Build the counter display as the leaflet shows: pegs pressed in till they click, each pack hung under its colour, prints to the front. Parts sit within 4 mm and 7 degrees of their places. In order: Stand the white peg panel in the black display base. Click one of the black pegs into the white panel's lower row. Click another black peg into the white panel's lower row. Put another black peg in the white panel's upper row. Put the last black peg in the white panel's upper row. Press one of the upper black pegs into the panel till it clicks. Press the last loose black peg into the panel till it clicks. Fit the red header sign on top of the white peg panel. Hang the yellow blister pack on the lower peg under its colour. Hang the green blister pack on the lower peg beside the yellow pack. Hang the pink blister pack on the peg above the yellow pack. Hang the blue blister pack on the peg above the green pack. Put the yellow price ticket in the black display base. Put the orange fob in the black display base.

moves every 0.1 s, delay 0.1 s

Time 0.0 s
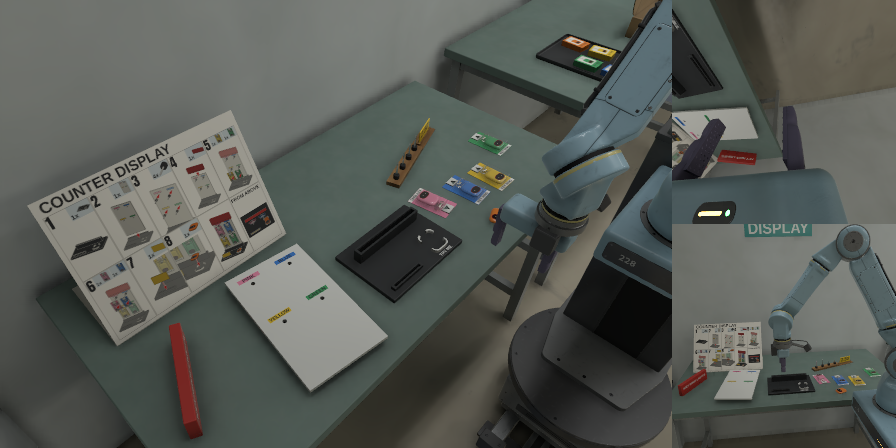C544 R580654384500600500572500431072e626544417

hold
B502500495
B507500483
B513500466
B519500451
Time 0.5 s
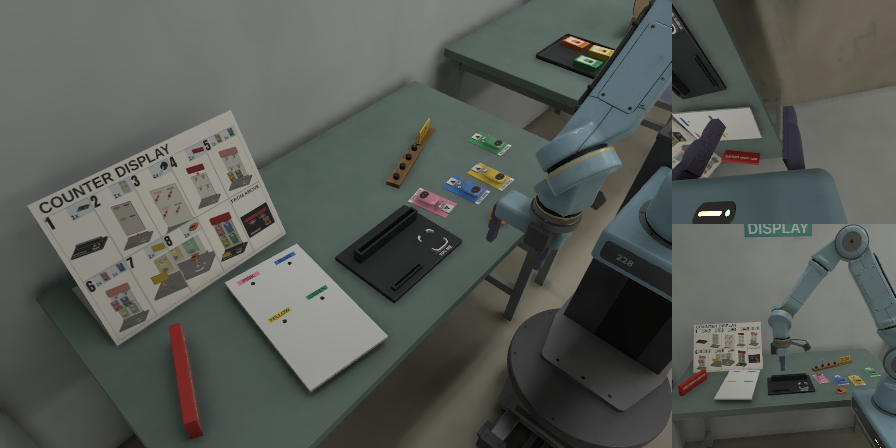C544 R575654387500600500568500427072e623544418

B523501440
B525503434
B525504432
B523504436
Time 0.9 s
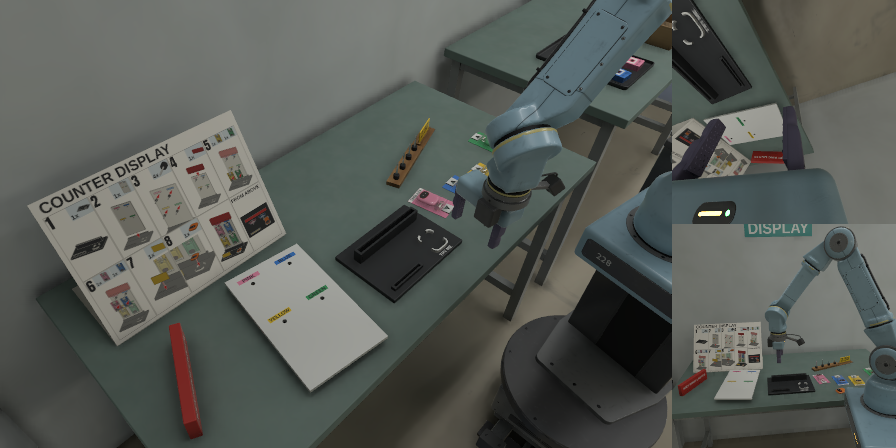C544 R560654400500600500553500415072e612544422

B519504446
B514504458
B507503474
hold
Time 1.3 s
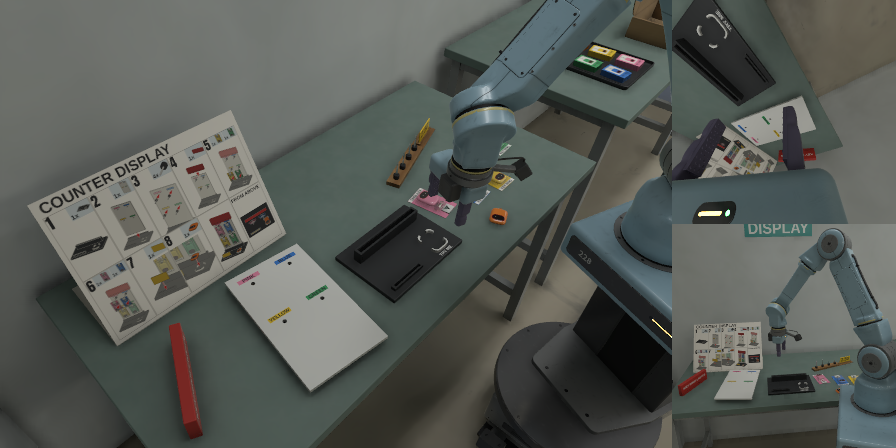C544 R551654410500600500542500409072e607544425

hold
hold
hold
hold
R495504501500496502500
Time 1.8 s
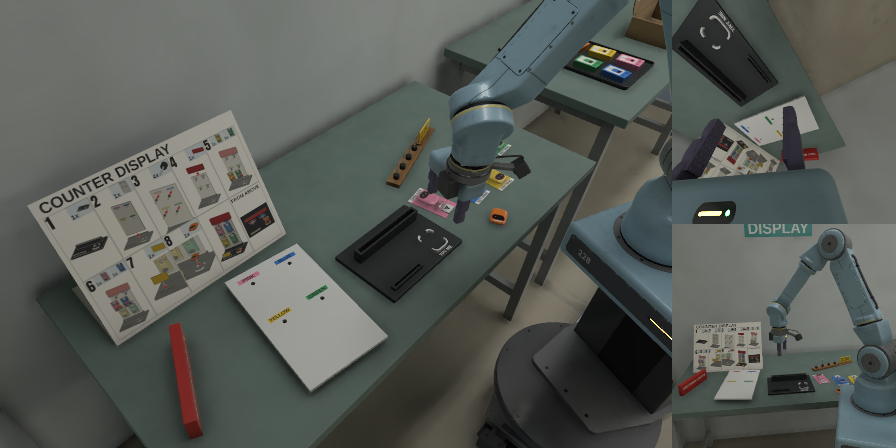C544 R552654411500600500542500409072e607544425

R490509502501491504500
R485514503502487505500
R481517504502484507500
R479518505501483507500
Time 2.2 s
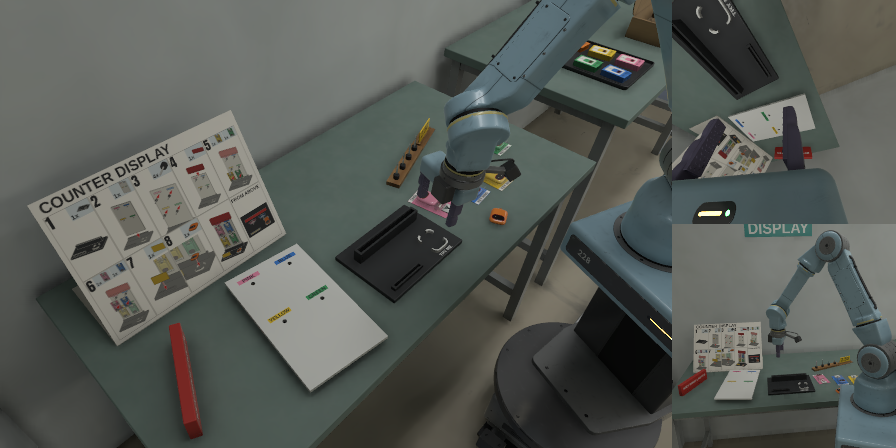C544 R547659411494600501555504416072e601547426

R478517506501483507495
R476518506501482507500
R475518506501483507492
R473518506501483507500
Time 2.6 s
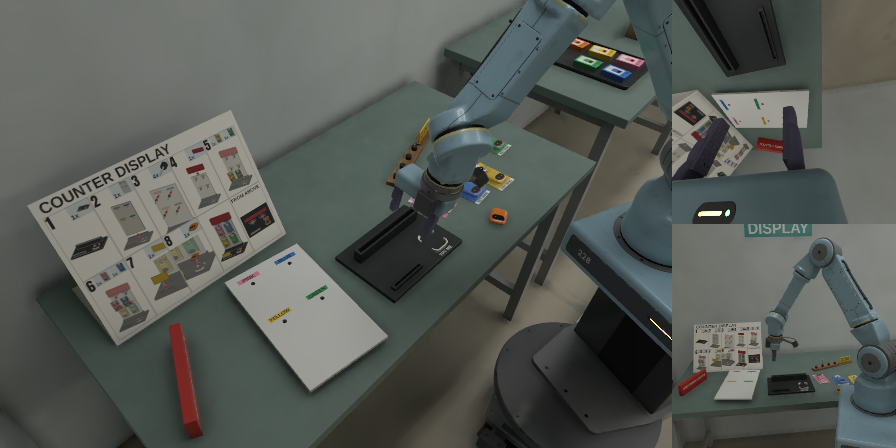C544 R537667414484599499574512433065e593553429

R472518507501483507491
R470517508500483507500
R470516509500483508489
R472516509500483509500
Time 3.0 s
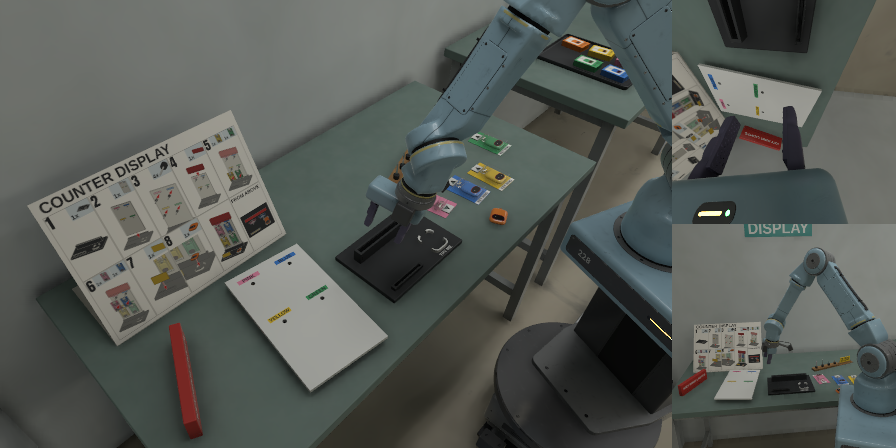C544 R524674417474596494587521454051e584562436

R475515507501484509500
R478514506501485510500
R482514504502485510500
R486514502502485510500
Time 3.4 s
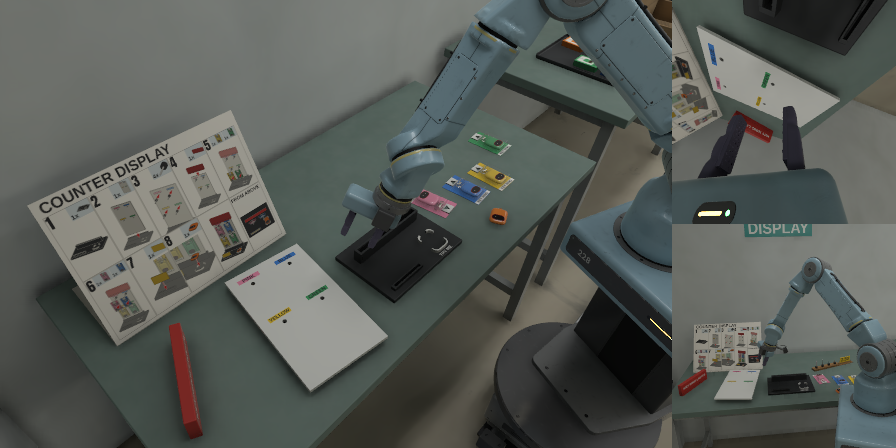C544 R513681419463592488591534476045e578569440

R489513500502484511500
R491512500502484511500
R492512499501484510500
R493512498501485509500
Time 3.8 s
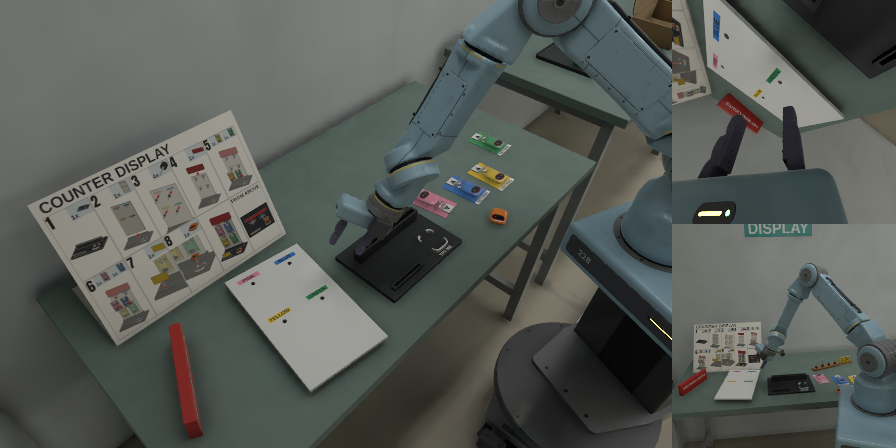C544 R509686419453586480588548500045e574574440

R494512499502485509500
R494512497502484510500
R495512498502484510500
R496512497502484510500
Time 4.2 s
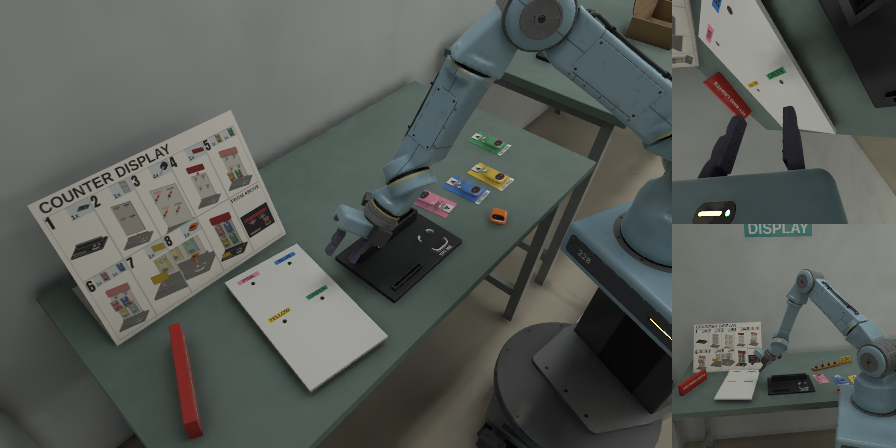C544 R506692419447579470577560521045e570580440

R496511497502485509500
R497511497502485509500
R497512498502485509500
R497516497501489506500
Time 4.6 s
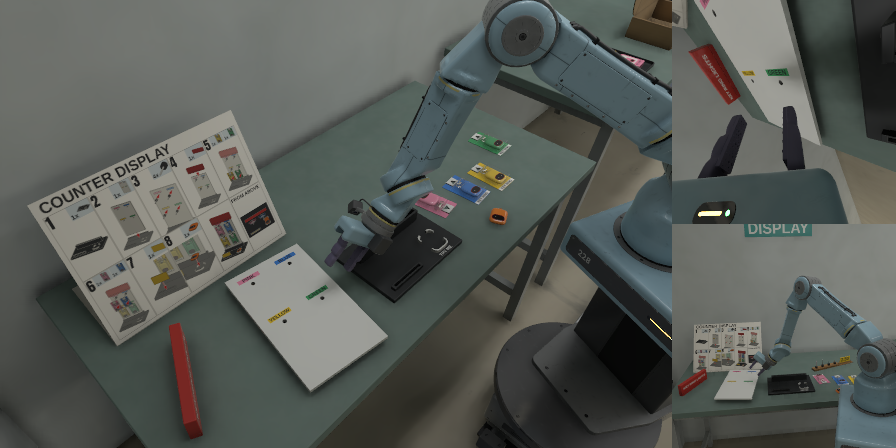C544 R505697417444573460561569539045e567586442

R496517497500495503500
R498511498
R499503499500500500500
R500500500
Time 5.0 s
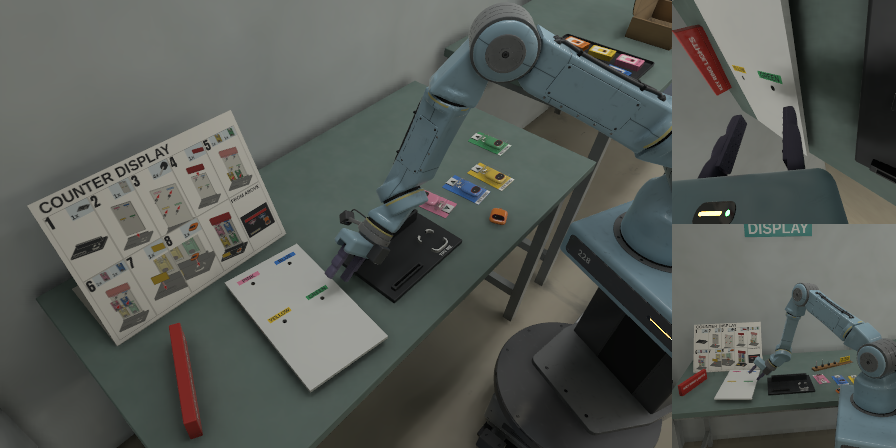C544 R503702416444570456555571543045e564591443

hold
R501501499
R502507498
R503514496500501500500
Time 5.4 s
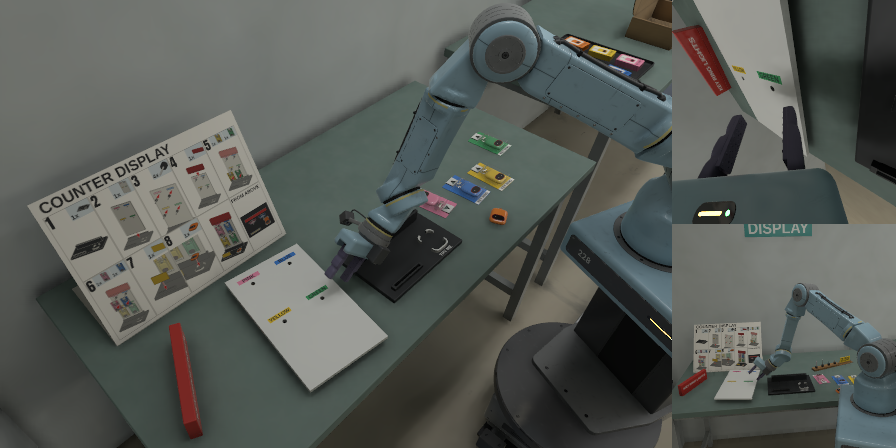C544 R504703416444570456555571544045e564592442

R501518497
R499519498501500500495
R498516499
R499511498500500501493
